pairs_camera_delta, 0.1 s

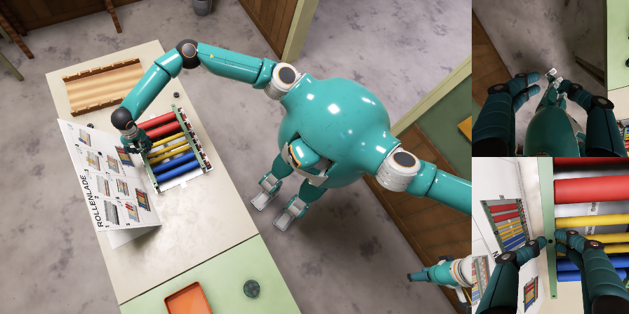R -372 -29 1155, -5 39 92, 89 -39 22, 11, tips 0 -14 145, 12 13 147, -12 14 146. L 506 326 809, -7 41 91, -99 7 -11, 32, tips 0 25 145, 12 -24 147, -12 -24 147. Base. Camera 1147, 7 -41 -91

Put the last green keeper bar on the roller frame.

R: position x=+0 y=+2 z=+6 grip=-11 thumb thumb_x=+0 thumb_y=+15 thumb_z=-7 index index_x=+0 index_y=-12 index_z=-5 middle middle_x=+0 middle_y=-11 middle_z=-4 | L: position x=+0 y=+0 z=+0 grip=-1 thumb thumb_x=+0 thumb_y=+0 thumb_z=+0 index index_x=+0 index_y=+0 index_z=+0 middle middle_x=+0 middle_y=+0 middle_z=+0 | base forward=+0 left=+0 turn_left=+0.0
